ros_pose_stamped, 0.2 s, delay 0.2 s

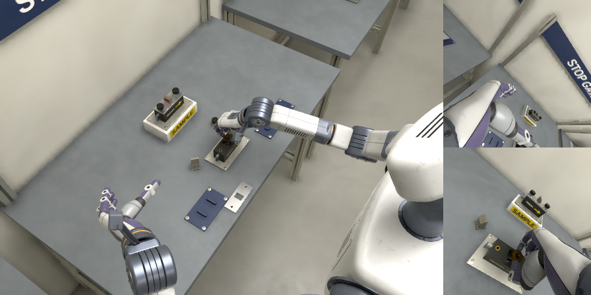R 604 -275 64, 0 0 -100, 100 0 0, 12, tips 17 28 107, 18 65 107, 7 45 63, -10 42 57, -22 42 51. L 554 182 442, 40 -88 -25, -79 -47 39, 96, tips 15 12 123, 21 -106 124, 4 -106 125, -13 -107 122, -28 -104 102. Camera 168 422 1175, 32 -48 -82, -84 -55 0
right_pose: {position: {x: 0.6044, y: -0.2749, z: 0.0637}, orientation: {x: 0.707, y: 0.707, z: 0.000, w: 0.000}}
right_gripper: {position: 0.0123}
right_thumb: {thumb_x: 0.0171, thumb_y: 0.0276, thumb_z: 0.1066}
right_index: {index_x: 0.0179, index_y: 0.0650, index_z: 0.1075}
right_middle: {middle_x: 0.0065, middle_y: 0.0447, middle_z: 0.0631}
right_ring: {ring_x: -0.0101, ring_y: 0.0422, ring_z: 0.0567}
right_little: {little_x: -0.0219, little_y: 0.0416, little_z: 0.0514}
left_pose: {position: {x: 0.5541, y: 0.1818, z: 0.4425}, orientation: {x: 0.738, y: -0.281, z: 0.436, w: 0.431}}
left_gripper: {position: 0.0960}
left_thumb: {thumb_x: 0.0150, thumb_y: 0.0120, thumb_z: 0.1231}
left_index: {index_x: 0.0211, index_y: -0.1056, index_z: 0.1242}
left_middle: {middle_x: 0.0040, middle_y: -0.1062, middle_z: 0.1253}
left_ring: {ring_x: -0.0126, ring_y: -0.1069, ring_z: 0.1215}
left_little: {little_x: -0.0282, little_y: -0.1044, little_z: 0.1022}

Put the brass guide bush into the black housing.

right_pose: {position: {x: 0.6040, y: -0.2749, z: 0.0615}, orientation: {x: 0.707, y: 0.707, z: -0.016, w: -0.007}}
right_gripper: {position: 0.0083}
right_thumb: {thumb_x: 0.0169, thumb_y: 0.0291, thumb_z: 0.1048}
right_index: {index_x: 0.0186, index_y: 0.0610, index_z: 0.1057}
right_middle: {middle_x: 0.0065, middle_y: 0.0447, middle_z: 0.0630}
right_ring: {ring_x: -0.0106, ring_y: 0.0416, ring_z: 0.0572}
right_little: {little_x: -0.0214, little_y: 0.0411, little_z: 0.0513}
left_pose: {position: {x: 0.5539, y: 0.1817, z: 0.4425}, orientation: {x: 0.738, y: -0.281, z: 0.436, w: 0.431}}
